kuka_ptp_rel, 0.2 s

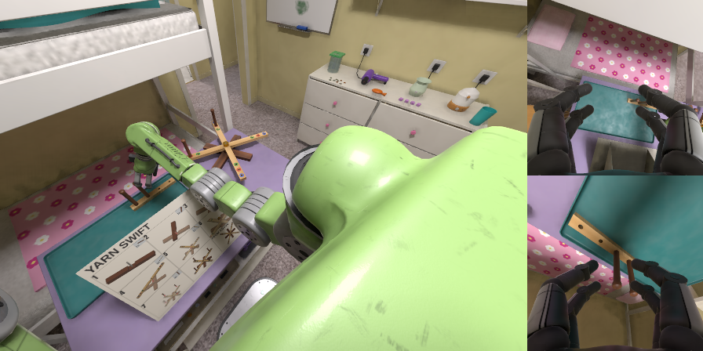R joints -4 43 22 41 48 -104 -96, 746 -87 151, 30 28 -91, -70 72 -1, 46, tips 18 -31 146, 18 31 147, -18 31 147, -18 -31 147. L joints -1 48 70 17 44 -126 149, 723 192 481, 57 0 -82, 20 -97 14, 65, tips 18 40 146, 18 -41 146, -18 -41 147, -18 41 146. Torso joints 669. Base. Head -50 52. Camera 84 -58 749, 39 -47 -79, -77 -64 0

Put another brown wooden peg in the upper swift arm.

R: PTP_REL {A1 -0.58, A2 3.57, A3 -3.51, A4 -3.21, A5 -1.53, A6 3.58, A7 -2.00}
R: GRIP(45.4)
L: PTP_REL {A1 -0.01, A2 -0.07, A3 0.12, A4 0.01, A5 0.03, A6 -0.07, A7 0.05}
L: GRIP(65.3)
